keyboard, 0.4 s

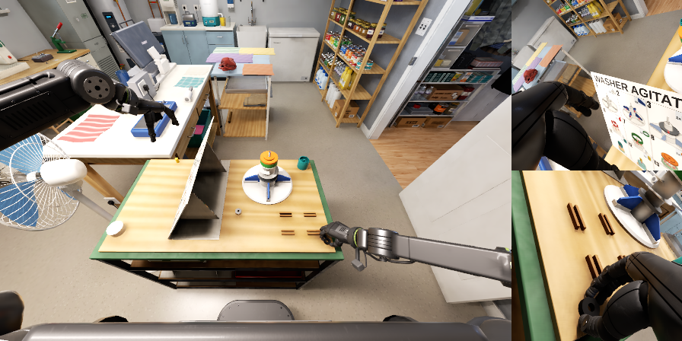R 267 643 220, 0 100 0, -64 1 77, 19, tips 13 24 104, 20 55 105, 5 56 105, -8 34 53, -18 33 48. L -282 315 442, 1 100 1, -42 1 -91, 80, tips 12 7 104, 20 -86 105, 6 -85 105, -8 -34 55, -18 -33 50. Base. Head 0 49. Camera 668, 0 75 66, 100 0 0

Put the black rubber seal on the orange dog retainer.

R> a6 r21 w8 e2 x15 little 0 1 -1
